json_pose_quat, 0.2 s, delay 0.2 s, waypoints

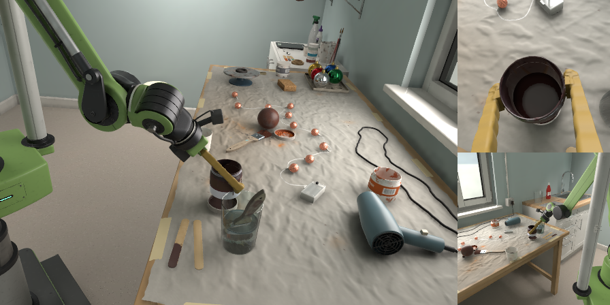R 531 468 80, 14 63 -77, 98 -22 0, 81. Camera 1029 -35 530, -62 62 -48, 68 73 7
{"arm": {"position": [0.531, 0.468, 0.080], "rotation": [0.214, -0.735, -0.586, -0.265], "gripper": 0.081}}

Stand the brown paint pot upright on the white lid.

{"arm": {"position": [0.531, 0.464, 0.055], "rotation": [0.213, -0.736, -0.587, -0.262], "gripper": 0.076}}
